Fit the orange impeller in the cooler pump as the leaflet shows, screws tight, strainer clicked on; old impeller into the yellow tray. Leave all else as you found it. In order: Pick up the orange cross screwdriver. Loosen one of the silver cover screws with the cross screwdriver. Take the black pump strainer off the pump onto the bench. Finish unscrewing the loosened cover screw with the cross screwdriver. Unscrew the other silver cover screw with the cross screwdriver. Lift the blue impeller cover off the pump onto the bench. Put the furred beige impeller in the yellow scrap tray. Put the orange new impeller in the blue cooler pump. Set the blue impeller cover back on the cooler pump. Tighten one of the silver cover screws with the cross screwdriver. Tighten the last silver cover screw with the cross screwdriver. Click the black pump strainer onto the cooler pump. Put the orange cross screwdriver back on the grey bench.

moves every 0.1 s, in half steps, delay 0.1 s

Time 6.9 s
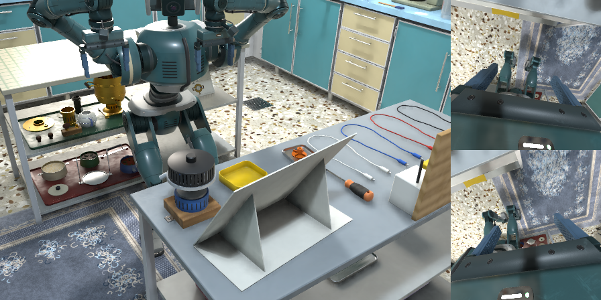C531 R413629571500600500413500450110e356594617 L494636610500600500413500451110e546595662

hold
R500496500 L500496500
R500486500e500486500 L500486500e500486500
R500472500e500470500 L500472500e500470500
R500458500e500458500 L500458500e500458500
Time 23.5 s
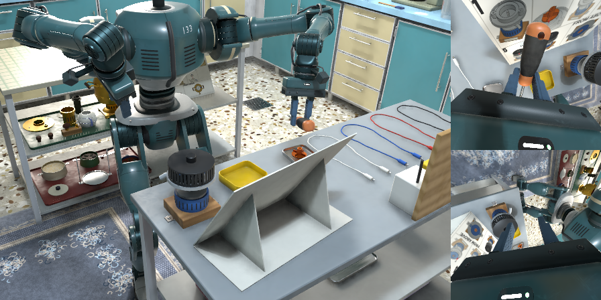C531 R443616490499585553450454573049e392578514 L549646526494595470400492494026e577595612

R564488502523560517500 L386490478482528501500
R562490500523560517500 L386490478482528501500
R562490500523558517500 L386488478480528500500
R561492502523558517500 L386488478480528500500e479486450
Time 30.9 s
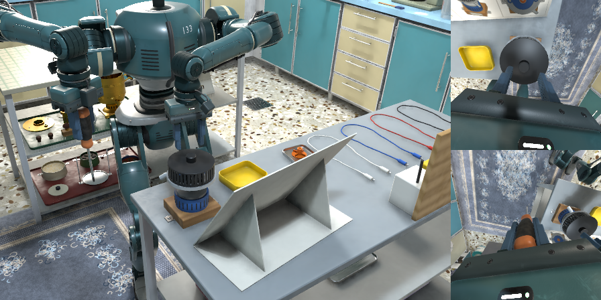C531 R420630478500600500549500587029e360578525 L479652504500600500409500460052e529589559

L504542501
L500536500e500510497
Re499506496 L500522500
hold
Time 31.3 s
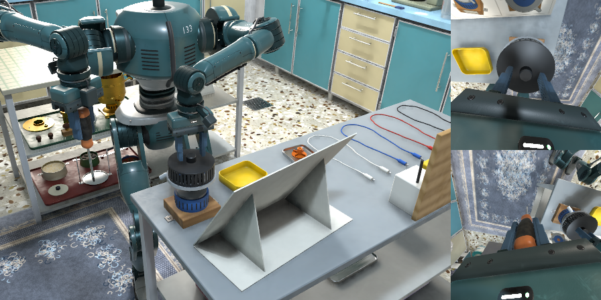C531 R420630478500600500549500587029e360578525 L480661504500600500409500460052e530593558

hold
L500498500499500501460
L500498500499500501460
L500500500500500500460
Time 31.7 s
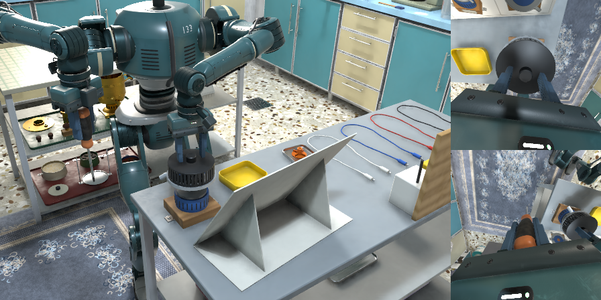C531 R420630478500600500549500587029e360578525 L480661504500600500409500460048e530593559

L500500500500500500460
L500500500500500500465
hold
hold
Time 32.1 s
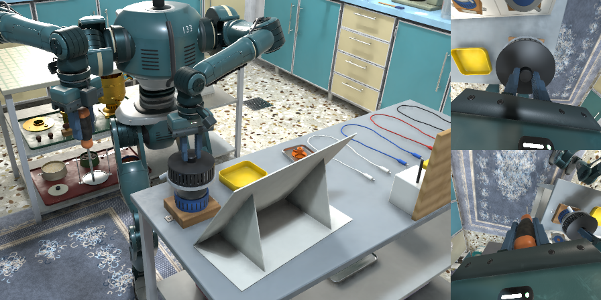C531 R420630478500600500549500587029e360578525 L480661504500600500409500460026e530593559

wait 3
L500478500
L500456500
L501442501
L503446503
L516450504
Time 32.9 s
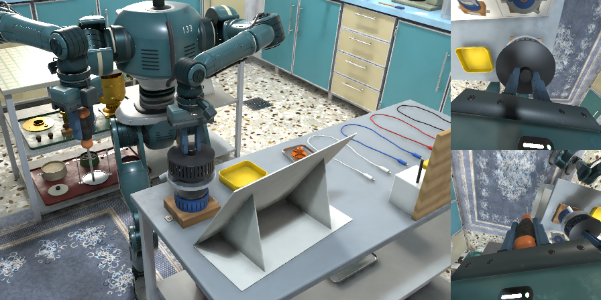C531 R420630478500600500549500587029e360578525 L480653505500600500409500460026e530589560

L532458510500498500500
L561474521500494500500
L588492531503492500500
L603504536503490500500
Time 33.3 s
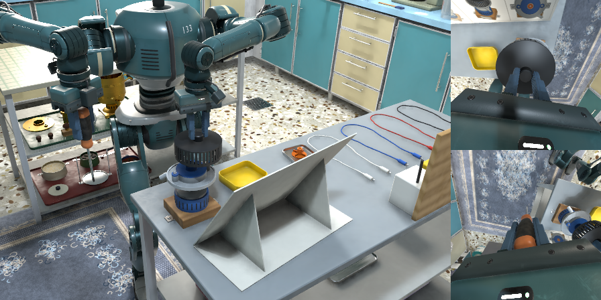C531 R419630478500600500549500587029e360578525 L487645507500600499409500458026e536585564

L607510537500490500500e576496557
L607510537500490500500
L606510536500492500500
L606512536501492499500
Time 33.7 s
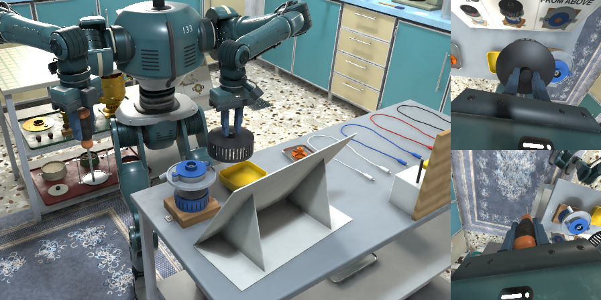C531 R420630478500600500549500587029e360579525 L509646514500600500412500452026e553585575

L607512537501490499500
L607510537500490500500
L606510536500490500500e546512567
L606512536500490500500e539512562
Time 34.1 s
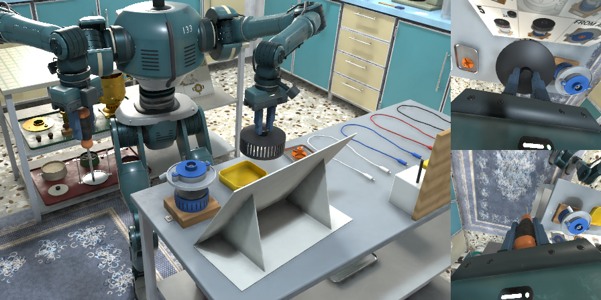C531 R420630478500600500549500587029e360579525 L532649522500600500416500446026e566588589

L606510536500492500500e534514560
L607512537500492500500e529516558
L607510534500490500500
L607510534501490499500
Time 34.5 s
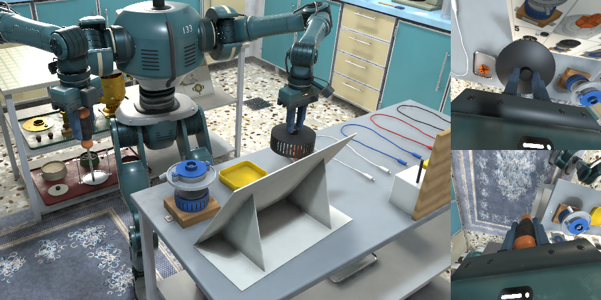C531 R420630478500600500549500587029e360579525 L555651530499600500420499441026e573591602

L606512536501492499500
L606516536499492499500
L603522533499490499500
L583544527500492500500
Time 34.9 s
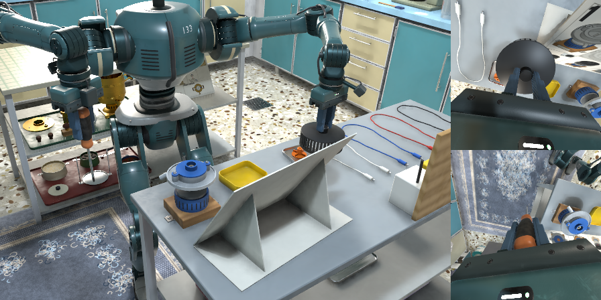C531 R420630478500600500549500587029e360579525 L580655538500600500424500435026e578597614

L561566519501494499500
L532582510e503520503
L513588504
L503590500
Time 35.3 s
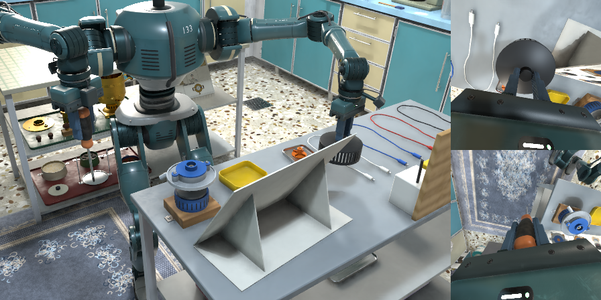C531 R420630478500600500549500587029e360579525 L591669542500600501427500432026e579602614

L500590500
L500574500
L500554500
L499534499
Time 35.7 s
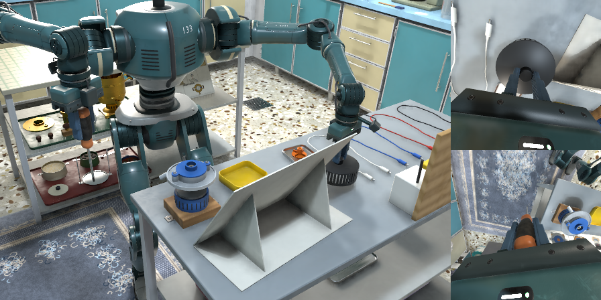C531 R420630478500600500549500587029e360579525 L591685542500600501427501432026e579607612

L499522499
L500518500
L500516500
hold
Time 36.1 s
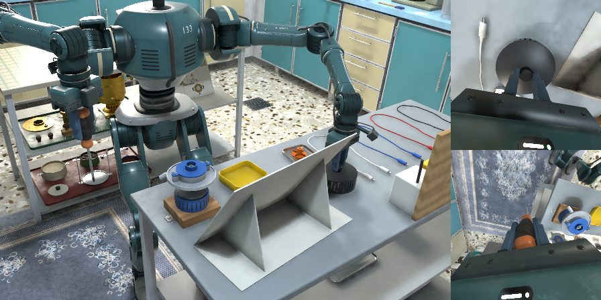C531 R420630478500600500549500587029e360579525 L591691542500600500427501432026e579610611

L500504500499500501520
hold
hold
L500500500500500500500
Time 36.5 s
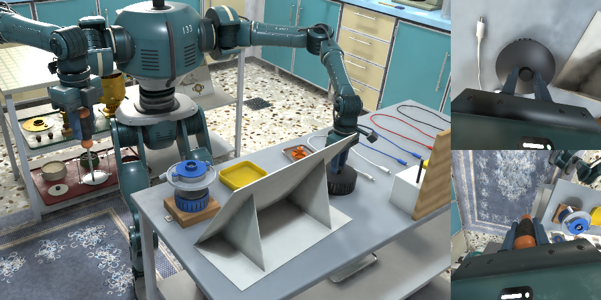C531 R420630478500600500549500587029e360579525 L591692542500600500427500432036e579610611

hold
hold
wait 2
R525498506500504500500 L500472500
R554494514500508500500 L496446501
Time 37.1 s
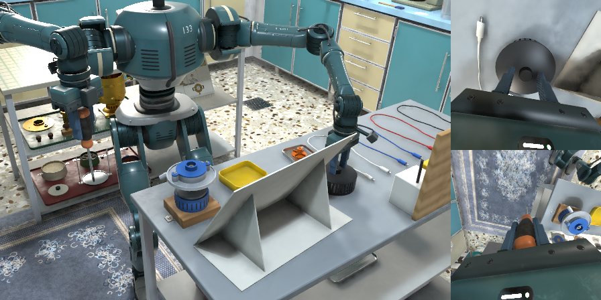C531 R420630478500600500549500587029e360579525 L591692542500600500427500432046e579610611

R581492524499512501500 L484430504500496500500e501466518
R596490529500516500500 L465428507500492500500
R603490530500518500500e576468486 L439430510501486501500
R603490530500518500500e579470489 L422438512501482501500
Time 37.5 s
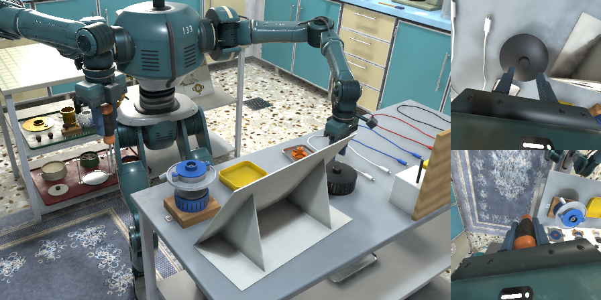C531 R435629482500600500556500583029e370575522 L587679542500600499429500430046e579604614

R605490532499516499500e582474492 L412442514501480501500
R605492532500516497500e585482495 L411444515501480501500
R605490529500516500500e589484499 L411444515501480501500
R605490529500518500500e593488503 L411446515501480501500
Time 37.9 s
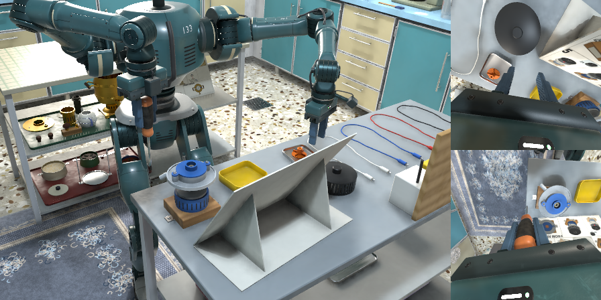C531 R460627490500600500567500574029e393568520 L568665545500600500440500420046e579598619

R605490532499518499500 L411444512501478501500
R599494529499518499500 L411444512501478501500
R578500522500514500500 L412446514501480501500
R552508516 L418450514501482501500
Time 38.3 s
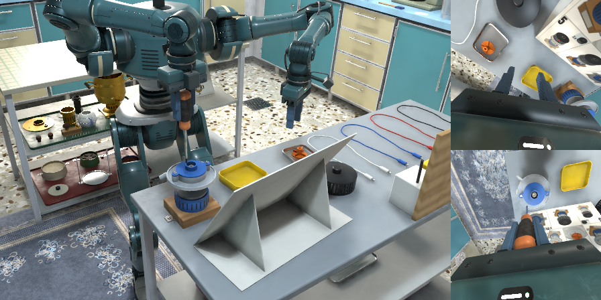C531 R479625495500600500575500566029e408568521 L552654548500600500452500412046e578594618

R525508509 L436460510500486500500
L455472505500490500500
L476486504
L493496501501498501500
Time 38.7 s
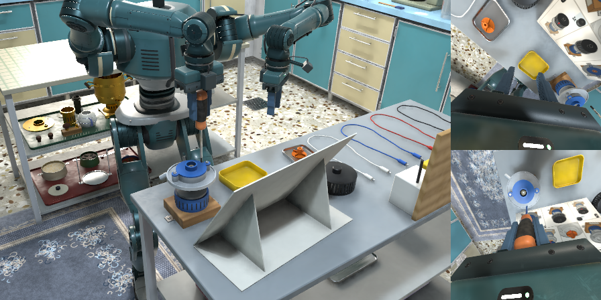C531 R486627497500600500577500564029e414569522 L537645550501600500462500407046e576589614

L500500500
R500498500500502500500
hold
hold
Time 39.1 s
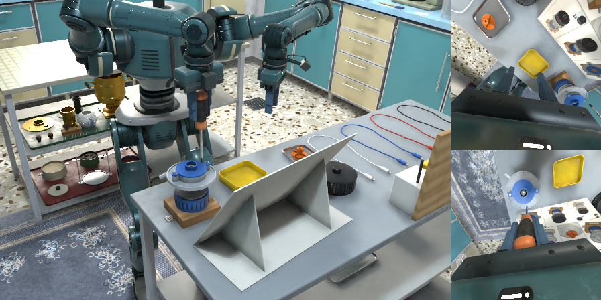C531 R486627497500600500578500563029e414569522 L537645550500600500462500407046e576588614

hold
R503502506500522500500
R504504513500548500500
R503504520500572500500
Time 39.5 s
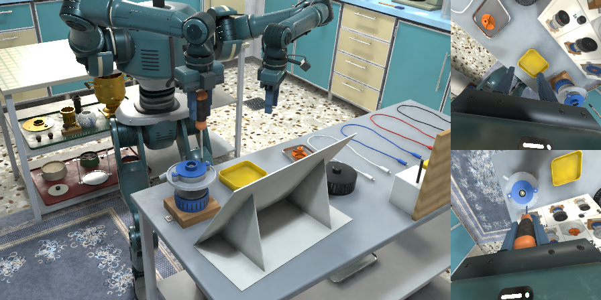C531 R486627498500600500587500549029e415568523 L537645550500600500462500407046e576589614

R504504524500588500500e506472523
R506506525500596500500
R507504527500598500500
R506504525500598500500
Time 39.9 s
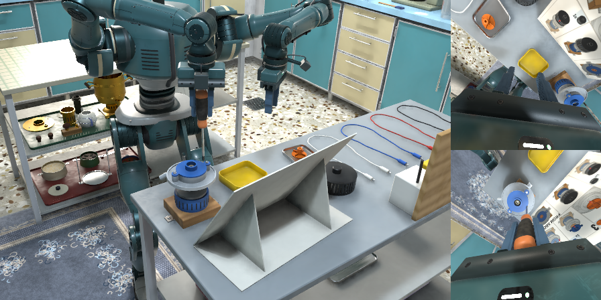C531 R487628504500600500599500485029e416562527 L537645550500600500462500407046e576588614

R504506524500598500500e507484518
R504506524501598501500e506490511
R504506521501596501500e503494506
R504504516500588500500e504492510
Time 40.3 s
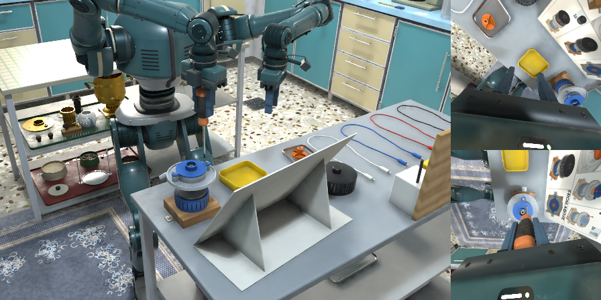C531 R488629508500600500571500430029e417560530 L537645550500600500462500407046e576589614

R503506514500574500500
R503514514500546500500
R503520514500518500500
R501516510
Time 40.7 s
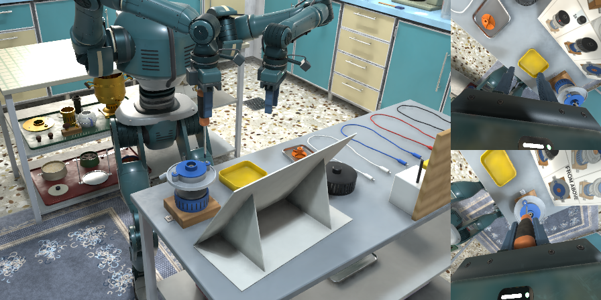C531 R489632511500600500534500406029e418558532 L537645550500600500462500407046e576589614

hold
hold
R500500500
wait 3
R504504504
R508508506
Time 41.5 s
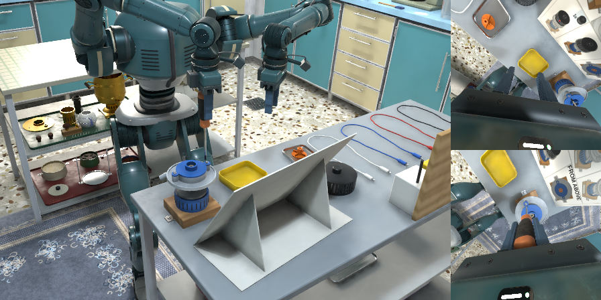C531 R489633512500600500534500406029e419558532 L537645550500600500462500407046e576589614

R507510504
R503510503
R500512500
R500512500
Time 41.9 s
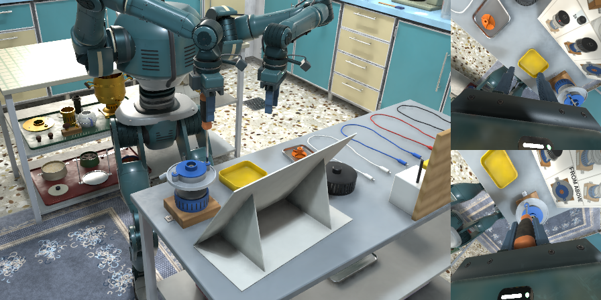C531 R490635513500600500534500406029e420559532 L537645550500600500462500407046e576589614

R500508500
hold
hold
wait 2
R500508500500452500500
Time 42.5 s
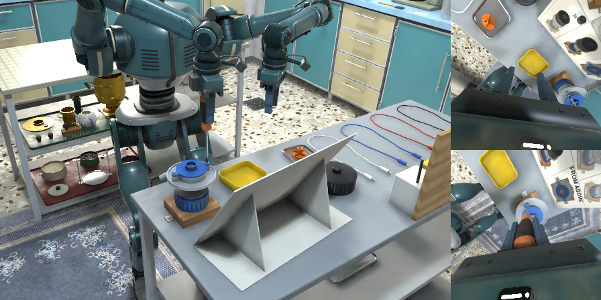C531 R490636513500600500534500406029e421559532 L537645550500600500462500407046e576589614

R497508500500404500500
R497508500501382499500
R496508499501380499500
R497508500501378499500
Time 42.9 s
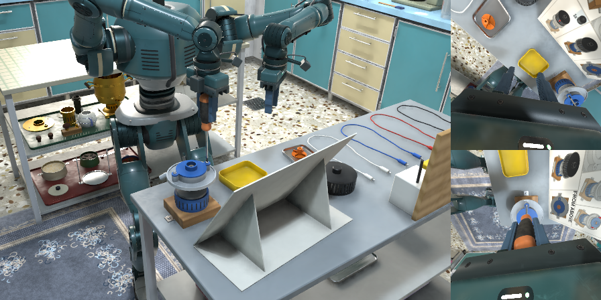C531 R490636513500600499584500446029e417564526 L537645550500600500462500407046e576589614

R497508500503378500500e487528473
R497508500501378501500
R497508500501380501500
R496508499503380500500
